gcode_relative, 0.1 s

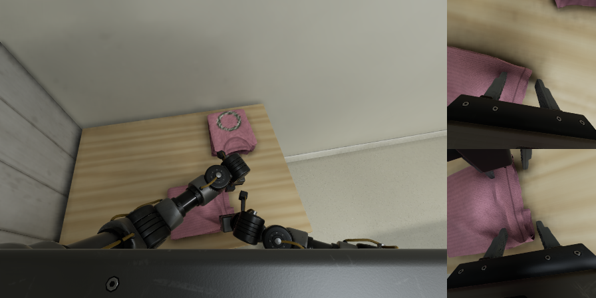R 319 -26 29, 36 21 -91, 18 -97 -15, 60. L 444 0 26, 11 18 -98, 18 -97 -16, 59. Base. Head 0 58. Camera 119 0 827, 53 0 -85, 0 -100 0

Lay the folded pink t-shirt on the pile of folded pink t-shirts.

T1 G91 G1 X0.1 Y0.3 Z-1.6
T2 G91 G1 X0.0 Y0.1 Z-1.8
